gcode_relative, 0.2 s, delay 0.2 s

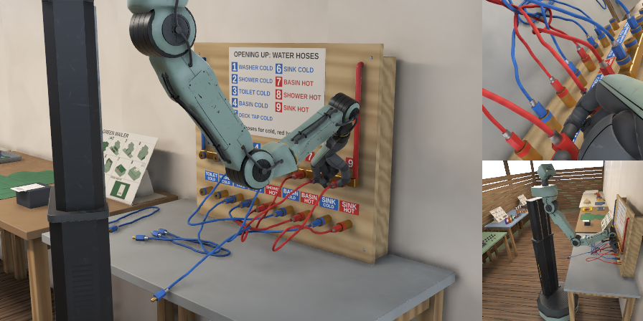R 626 270 240, 43 -5 -90, -46 85 -27, 3, tips 23 40 127, 25 71 130, 8 55 75, -14 52 67. Base. Camera -115 -1353 683, 26 95 -20, 96 -26 -1

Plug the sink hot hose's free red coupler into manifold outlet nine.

G91 G1 X6.5 Y2.0 Z1.1 A-0.1 B0.2 C-0.3 S0.0
M100 (base) -0.2 0.0 0.0
